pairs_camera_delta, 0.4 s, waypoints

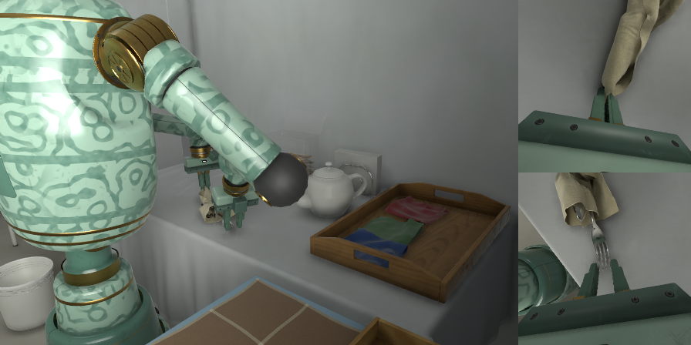R -69 135 1099, -10 80 60, 92 -15 36, 23. L -177 61 1374, 7 96 27, -92 17 -35, 4. Base. Camera 495, -5 -95 -31

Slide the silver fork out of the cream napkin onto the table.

R: position x=+4 y=+3 z=-6 rotation rx=+0.0 ry=-0.2 rz=-0.1 grip=-3 | L: position x=+0 y=+0 z=+0 grip=+1
